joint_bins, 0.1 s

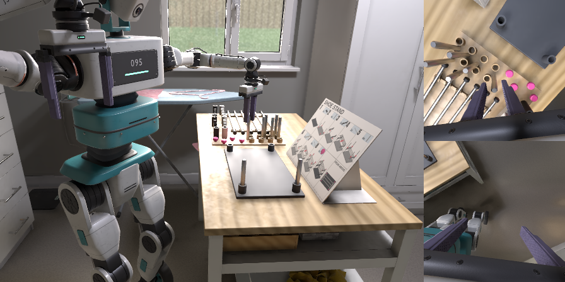R joints 139 70 -94 129 131 -111 66, 260 -280 367, 0 0 -100, 0 -100 0, 128. L joints 108 109 -109 101 84 -89 -16, 269 593 117, 0 0 -100, -18 -98 0, 36. Torso joints 390. Base. Camera 874 -697 553, -50 79 -36, 84 54 2

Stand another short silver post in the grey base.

128 129 128 129 128 129 128 255 132 128 122 127 126 130 128 72 130 128 128 128
